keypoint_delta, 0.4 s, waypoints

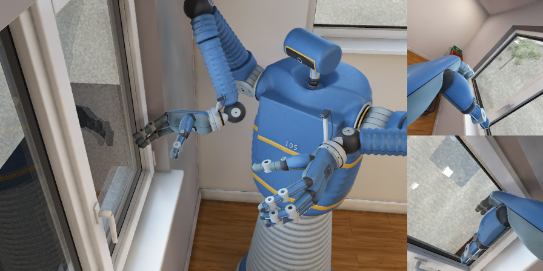R -189 970 1251, -62 26 -74, -76 7 65, 154, tips 26 -17 196, 37 167 199, 7 168 200, -22 168 194. L 150 874 920, -96 29 -2, -1 5 100, 154, tips 26 17 196, 37 -167 199, 7 -168 200, -22 -169 194. Camera 2359, -1 60 80, 100 2 0

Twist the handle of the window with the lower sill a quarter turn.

R498493476491546527518502489t500515502i500483501m500484500r500484500 L504498488
